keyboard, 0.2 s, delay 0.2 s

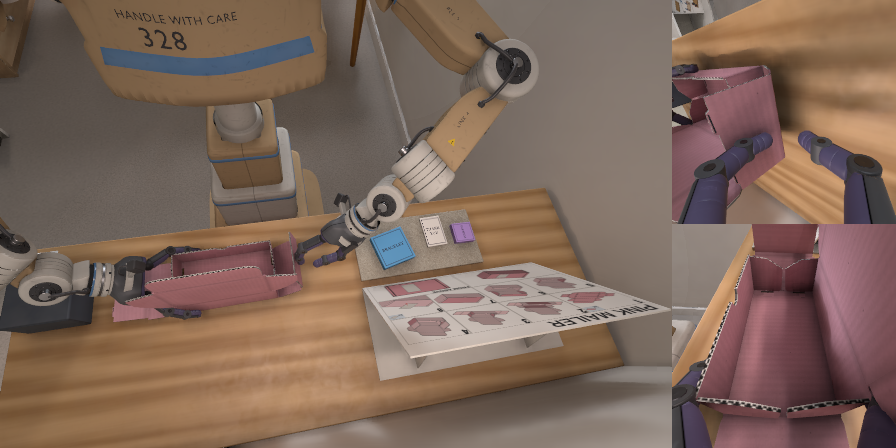R -247 716 159, 79 59 13, 16 0 -99, 116, tips 0 -65 146, 0 67 146. L -5 681 198, -56 79 -25, 80 59 5, 25, tips 0 22 146, 0 -19 146. Base. Camera 754, 7 92 38, 100 -7 0

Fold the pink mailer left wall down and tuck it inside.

R> x19 thumb 0 -4 0 index 0 5 0 L> a18 r4 s3 i1 q1 l6 z8 index 0 -4 1
